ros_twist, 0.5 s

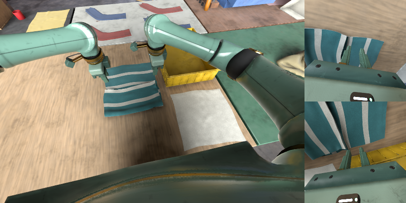R 562 -107 871, 12 0 -99, 99 -2 12, 25. L 564 126 870, 12 1 -99, 99 -2 12, 26. Base. Camera 159 -14 1288, 48 -10 -87, -20 -98 0

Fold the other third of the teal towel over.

right_twist: {linear: {x: 0.000, y: 0.000, z: 0.000}, angular: {x: 0.00, y: 0.00, z: 0.00}}
right_gripper: {position: 0.025}
left_twist: {linear: {x: 0.000, y: 0.000, z: 0.000}, angular: {x: 0.00, y: 0.00, z: 0.00}}
left_gripper: {position: 0.026}
cmd_vel: {linear: {x: 0.073, y: -0.028}, angular: {z: -0.011}}
